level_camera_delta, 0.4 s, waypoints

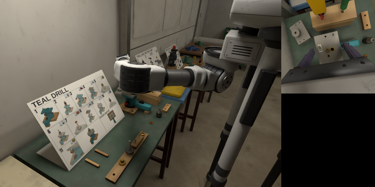R -28 459 922, 21 90 40, 89 0 -45, 94. Base. Camera 593, 3 47 88, 100 -5 0

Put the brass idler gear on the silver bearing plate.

R500478500
